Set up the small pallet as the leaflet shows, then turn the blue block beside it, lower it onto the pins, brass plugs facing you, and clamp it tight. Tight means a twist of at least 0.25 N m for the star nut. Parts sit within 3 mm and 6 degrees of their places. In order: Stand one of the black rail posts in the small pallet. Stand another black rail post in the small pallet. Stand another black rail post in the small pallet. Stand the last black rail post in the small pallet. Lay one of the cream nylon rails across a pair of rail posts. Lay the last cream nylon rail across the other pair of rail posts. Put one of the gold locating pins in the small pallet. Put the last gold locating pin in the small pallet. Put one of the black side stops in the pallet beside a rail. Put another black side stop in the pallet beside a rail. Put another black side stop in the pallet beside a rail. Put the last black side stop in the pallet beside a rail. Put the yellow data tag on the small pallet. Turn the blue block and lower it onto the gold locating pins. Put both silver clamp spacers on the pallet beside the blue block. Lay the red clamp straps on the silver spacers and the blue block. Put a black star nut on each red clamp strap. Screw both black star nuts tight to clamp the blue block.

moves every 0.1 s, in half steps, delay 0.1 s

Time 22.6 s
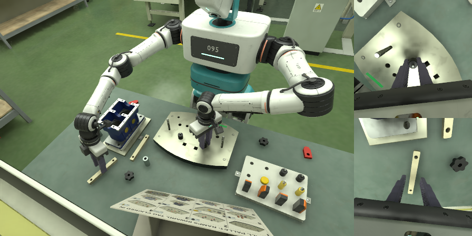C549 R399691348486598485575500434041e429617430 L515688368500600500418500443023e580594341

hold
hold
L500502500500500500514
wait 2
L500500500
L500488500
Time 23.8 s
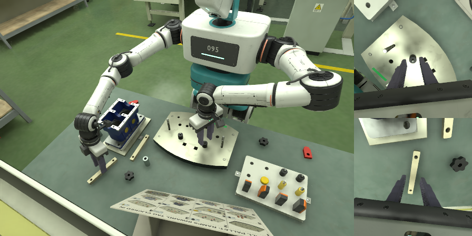C549 R399691348486598485575500434041e429617430 L515675368499600500418500443037e583588341

L582454465500500500505
L603490454
L615514448500500498507
L616524448e623532528
L616526448
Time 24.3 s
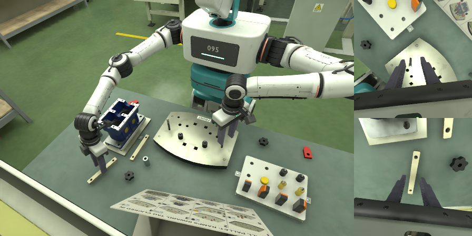C549 R399691348486598484575500434041e429617430 L535665359499600500418499443044e612587344

L616526448
L616528448
L616530448
L615532448498500498503
L612536449
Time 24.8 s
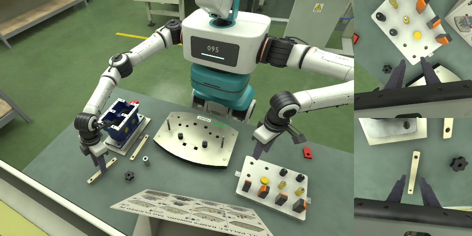C549 R399691348486598484575500434041e429617430 L569672344499600500417499444044e644600359

L595536457
L565534471
L534526485
L513512494
hold
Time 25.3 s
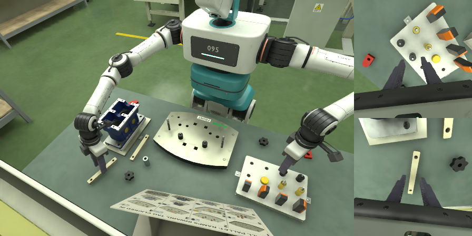C549 R399691348486598485575500434041e429617430 L590681335499600500417499444047e656608373

L500500498500500498500
hold
hold
L500512500
L498524500
